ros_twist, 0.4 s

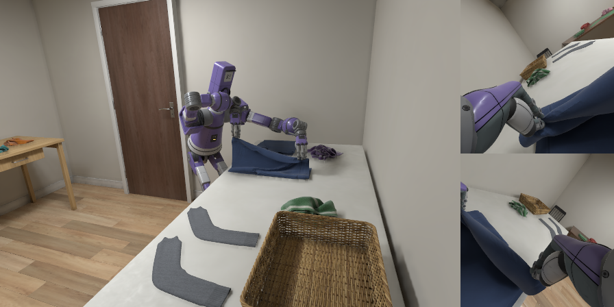R 449 -31 982, 7 -5 -100, 86 -50 9, 0, tips 14 44 123, 21 48 125, 5 50 127, -12 47 122. L 748 200 868, 25 -19 -95, -77 56 -31, 0, tips 16 -36 124, 22 -49 125, 3 -47 125, -12 -47 122. Base. Camera 1892 -885 1393, -84 46 -30, 49 87 -5

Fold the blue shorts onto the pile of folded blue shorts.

right_twist: {linear: {x: 0.000, y: 0.000, z: 0.000}, angular: {x: 0.00, y: 0.00, z: 0.00}}
right_gripper: {position: 0.000}
right_thumb: {thumb_x: 0.000, thumb_y: 0.000, thumb_z: 0.000}
right_index: {index_x: 0.000, index_y: 0.000, index_z: 0.000}
right_middle: {middle_x: 0.000, middle_y: 0.000, middle_z: 0.000}
right_ring: {ring_x: 0.000, ring_y: 0.000, ring_z: 0.000}
left_twist: {linear: {x: 0.000, y: 0.000, z: 0.000}, angular: {x: 0.00, y: 0.00, z: 0.00}}
left_gripper: {position: 0.000}
left_thumb: {thumb_x: 0.000, thumb_y: 0.000, thumb_z: 0.000}
left_index: {index_x: 0.000, index_y: 0.000, index_z: 0.000}
left_middle: {middle_x: 0.000, middle_y: 0.000, middle_z: 0.000}
left_ring: {ring_x: 0.000, ring_y: 0.000, ring_z: 0.000}
cmd_vel: {linear: {x: 0.001, y: -0.002}, angular: {z: -0.001}}
